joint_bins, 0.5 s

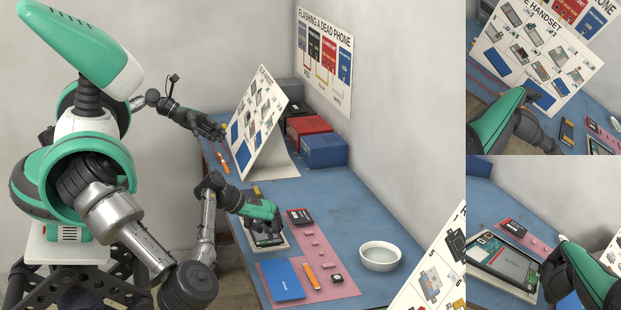R joints 52 41 -67 130 7 -90 75, 469 -68 40, 23 1 -97, 97 -4 23, 0, tips 21 44 81, 17 49 125, 6 44 75, -10 40 66, -22 39 60. L joints -35 39 57 125 96 -59 50, 392 400 142, 38 -82 -42, -80 -52 30, 96, tips 15 12 123, 21 -106 124, 4 -106 125, -13 -107 122, -28 -104 102. Torso joints 205. Base. Camera 172 -1289 842, 16 90 -42, 98 -19 -4

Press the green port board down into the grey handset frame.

115 130 98 134 50 132 149 0 128 128 128 128 128 128 128 128 128 128 128 128 128 128 128 128 128 128 128 128 128 128 255 128 128 128 128 128 128 128 128 128 128 128 128 128 128 128 128 128 128 128
